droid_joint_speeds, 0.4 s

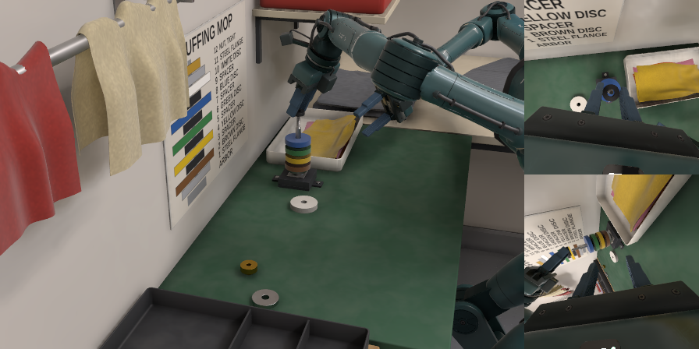R joints 104 69 -115 133 -135 21 -44, 448 -122 113, 59 66 -46, -31 -35 -89, 50. L joints 115 15 -104 80 97 -68 -135, 574 6 182, 41 -15 -90, -34 -94 0, 29. Torso joints 276. Base. Camera 229 1330 700, 28 -85 -44, -95 -30 -1

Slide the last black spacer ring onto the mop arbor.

[0.00, 0.00, 0.00, 0.00, 0.00, 0.00, 0.00, 0.54, -0.01, 0.00, -0.01, 0.01, -0.01, 0.01, 0.01, 0.76, 0.000, 0.000, 0.000, 0.000]
